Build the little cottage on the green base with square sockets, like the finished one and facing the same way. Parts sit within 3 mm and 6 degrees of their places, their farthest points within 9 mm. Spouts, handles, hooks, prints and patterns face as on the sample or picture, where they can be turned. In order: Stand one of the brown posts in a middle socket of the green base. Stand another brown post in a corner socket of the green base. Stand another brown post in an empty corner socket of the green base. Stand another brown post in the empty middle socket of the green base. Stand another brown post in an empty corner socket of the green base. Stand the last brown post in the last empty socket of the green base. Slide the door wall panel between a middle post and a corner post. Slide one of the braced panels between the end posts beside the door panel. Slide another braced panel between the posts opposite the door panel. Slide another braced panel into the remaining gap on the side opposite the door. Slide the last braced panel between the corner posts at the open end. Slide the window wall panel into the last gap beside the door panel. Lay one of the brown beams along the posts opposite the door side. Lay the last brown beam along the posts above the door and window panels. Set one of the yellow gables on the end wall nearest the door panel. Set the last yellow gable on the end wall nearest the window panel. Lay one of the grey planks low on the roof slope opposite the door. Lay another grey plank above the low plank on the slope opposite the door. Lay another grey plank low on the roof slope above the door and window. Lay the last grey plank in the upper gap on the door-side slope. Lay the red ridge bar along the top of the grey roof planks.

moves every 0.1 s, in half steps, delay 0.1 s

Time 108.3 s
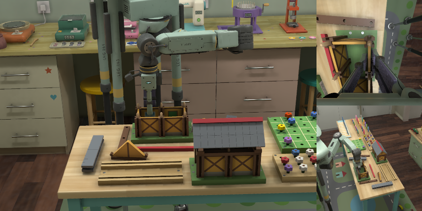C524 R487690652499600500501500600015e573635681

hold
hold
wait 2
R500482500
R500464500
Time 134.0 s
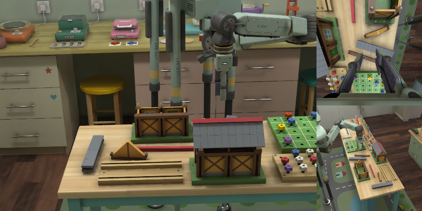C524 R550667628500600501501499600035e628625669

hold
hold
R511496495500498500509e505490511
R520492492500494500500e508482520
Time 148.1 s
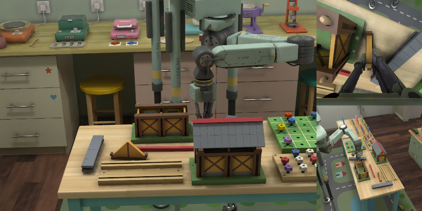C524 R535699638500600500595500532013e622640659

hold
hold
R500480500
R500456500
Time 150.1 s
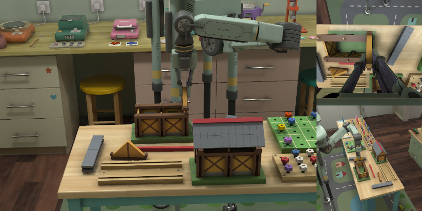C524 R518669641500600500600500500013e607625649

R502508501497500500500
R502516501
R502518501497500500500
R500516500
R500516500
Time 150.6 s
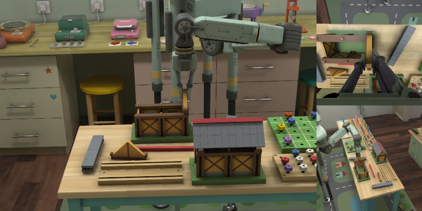C524 R519672641500600498600500500013e607626649

R500520500
R500524500
R500524500
R500524500
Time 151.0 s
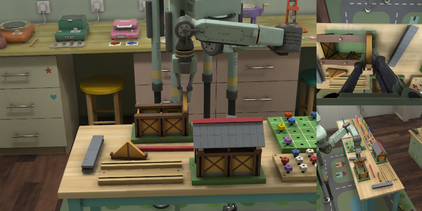C524 R519674641500600498600500500013e608628649

hold
hold
hold
R500506500
R500502500501500498515
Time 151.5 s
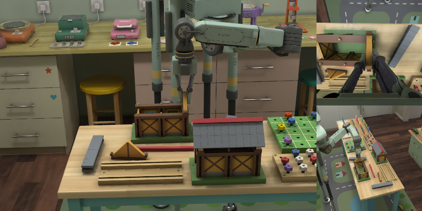C524 R519675641500600498600500500013e608628649

R500500500
hold
hold
hold
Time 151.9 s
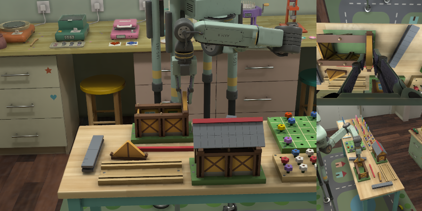C524 R519675641500600498600500500025e608628649

hold
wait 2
R502480501
R502462501
R500448500
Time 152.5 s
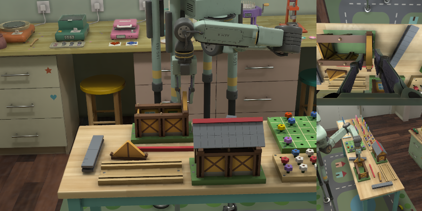C524 R519674641500600498600500500028e607627649

R497448498502500501508
R483452486502498501500
R470460474500492500500
R466480471500480500500
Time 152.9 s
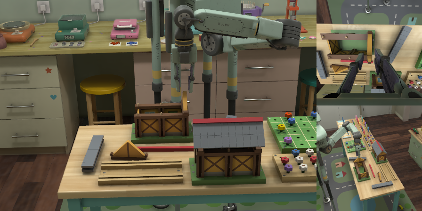C524 R517663640500600499600500500032e605622649

R471496475500468500500
R473506476500462500500
R468508473499462502500
R460512467499462502500
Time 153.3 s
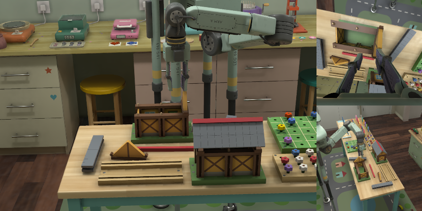C524 R511661635500600499598500520036e599618647

R458514463500462500500
R455514463500462500500
R453514462500462500500
R454514461499462502500
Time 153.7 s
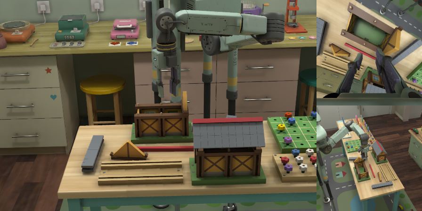C524 R502663627501600499588500547036e590615644

R456514462499462502500
R456514462499462502500
R453514462499462502500
R453514462499462502500
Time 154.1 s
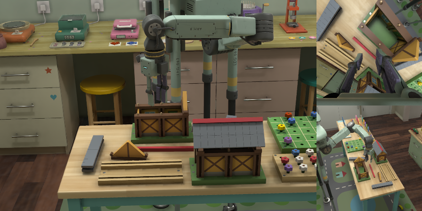C524 R492666619500600500572500570036e580614640

R456514462500462500500
R458514463500462500500
R460514467499462502500
R466512471499464502500
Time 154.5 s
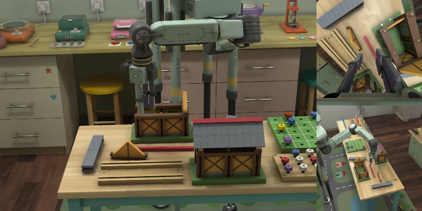C524 R483669611501600500549499587036e568615638

R473512476499464502500
R477514481499462502500
R477520481500464500500
R468540473500476500500
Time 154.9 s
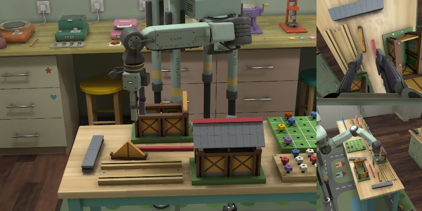C524 R476672606500600500524500597036e561616637

R461564465
R471568475
R488554489
R497528498499500502500
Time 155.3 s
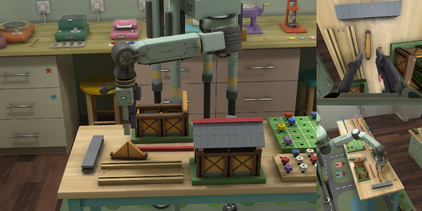C524 R470683600500600501513499599036e553623635

hold
hold
hold
R500514500
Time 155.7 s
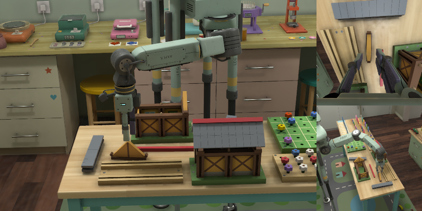C524 R469687600500600500513500599036e553624634

R498530499
R498542499
R500546500500500500485
R500540500
